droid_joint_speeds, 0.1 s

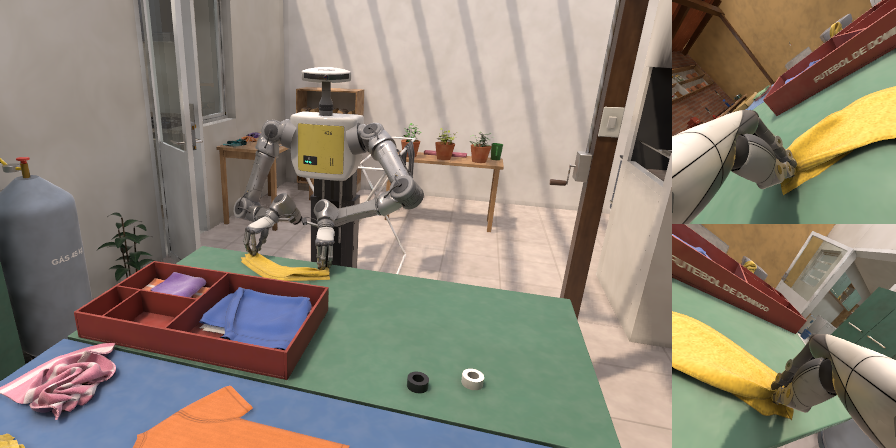R joints 16 19 -55 114 -30 -105 83, 519 -143 832, 23 -15 -96, 81 -52 27, 0, tips 17 41 136, 26 53 135, 6 54 136, -11 51 131. L joints 58 45 -104 123 3 -99 128, 546 157 831, 26 9 -96, -90 -33 -28, 0, tips 17 -44 134, 25 -50 134, 9 -55 137, -12 -52 131. Torso joints 753. Base. Camera 2098 689 1595, -90 -28 -34, -30 95 2

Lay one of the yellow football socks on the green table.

[0.00, 0.00, 0.00, 0.00, 0.00, 0.00, 0.00, 1.00, -0.030, -0.169, 0.080, 0.030, 0.120, 0.050, 0.000, 0.081, 0.030, 0.000, 0.040, 0.000, 0.00, 0.00, 0.00, 0.00, 0.00, 0.00, 0.00, 1.00, -0.020, 0.160, 0.080, 0.030, -0.110, 0.050, 0.010, -0.080, 0.030, 0.000, -0.040, 0.000, 0.000, 0.000, 0.000, 0.00]
